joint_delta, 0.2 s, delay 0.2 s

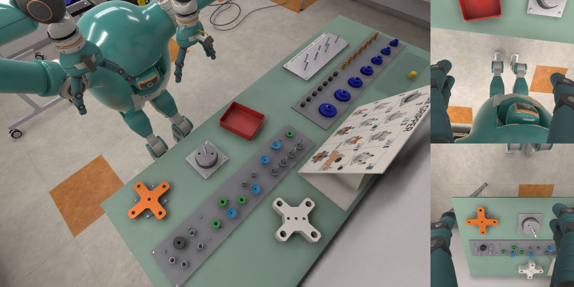R joints 13 137 60 112 -35 100 151, 313 -201 329, 0 0 -100, 0 100 0, 126, tips 0 -75 146, 12 74 147, -12 74 147. L joints 145 61 -73 114 -54 97 -2, 365 73 270, 0 0 -100, 0 -100 0, 126, tips 0 75 145, 12 -74 147, -12 -74 147. Torso joints 372. Base. Camera 824 -281 756, -37 33 -87, 73 69 -5

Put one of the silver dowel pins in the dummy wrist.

R493506498493498497494500 L495501498495497501493500 B509503488
